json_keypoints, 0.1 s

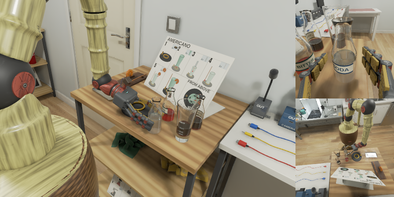R 464 -107 63, 13 -94 -31, -99 -14 1, 88. Base. Camera -89 -467 535, 70 51 -50, 61 -79 6
{"arm": {"points": [448.2, 5.9, 100.2, 516.8, -100.0, 63.2, 410.2, -114.7, 63.8]}, "base": [0.0, 0.0, 0.000]}

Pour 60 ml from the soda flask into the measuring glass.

{"arm": {"points": [448.2, 5.7, 99.9, 497.0, -102.9, 62.9, 430.0, -112.0, 63.3]}}
